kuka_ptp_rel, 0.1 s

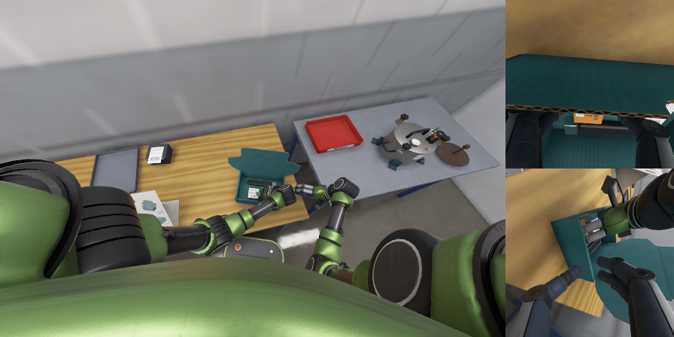R joints 21 -8 98 20 -94 -99, 419 -184 122, 17 85 -50, 10 49 87, 21, tips 0 -20 146, 12 18 147, -12 18 147. L joints -51 9 69 -36 -102 -35, 411 -40 23, 26 -1 -97, 3 100 0, 51, tips 0 33 146, 12 -36 146, -12 -33 147. Torso joints 766. Base. Camera 96 7 953, 46 6 -89, 12 -99 0

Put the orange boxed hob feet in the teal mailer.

R: PTP_REL {A1 -0.34, A2 0.04, A3 0.91, A4 -0.47, A5 -0.05, A6 -1.22}
L: PTP_REL {A1 0.02, A2 -0.51, A3 2.68, A4 -0.29, A5 -1.75, A6 -1.31}
L: GRIP(52.2)
